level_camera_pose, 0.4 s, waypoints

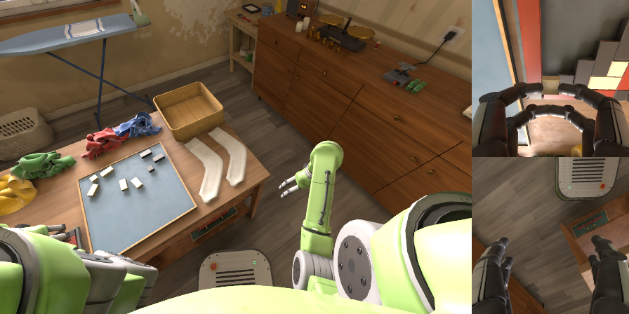R 260 671 278, 0 100 0, -100 0 -8, 126, tips 18 -74 147, 18 74 147, -18 74 147, -18 -74 147. L -634 691 95, -8 99 11, -84 0 -55, 20, tips 18 18 131, 18 -18 131, -18 -5 130, -18 6 129. Base. Camera 742, 0 84 55, 100 0 0
R565668320500600500400500492126t500500500i500500500m500500500r500500500 L341673274492599511416500445020t500500500i500500500m500500500r500500500 B500500500

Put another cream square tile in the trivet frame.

L341676274492599511416500445005t500493496i500511495m500508495r500492496
